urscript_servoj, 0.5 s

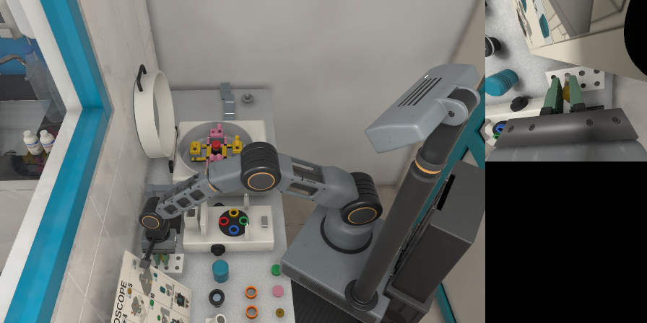R joints -37 54 74 15 52 -96, 489 371 112, -11 17 -98, 84 55 0, 14. Torso joints 557. Base. Camera -54 728 1228, 38 -55 -75, -83 -56 0
servoj([-0.6443, 0.9490, 1.2829, 0.2637, 0.9121, -1.6678])
rq_move(218)
set_torso([0.557])
set_base([0.000, 0.000, 0.0000])

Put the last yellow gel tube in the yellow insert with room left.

servoj([-0.6434, 0.7677, 1.2415, 0.2299, 1.1307, -1.6050])
rq_move(227)
set_base([0.000, 0.000, -0.0003])
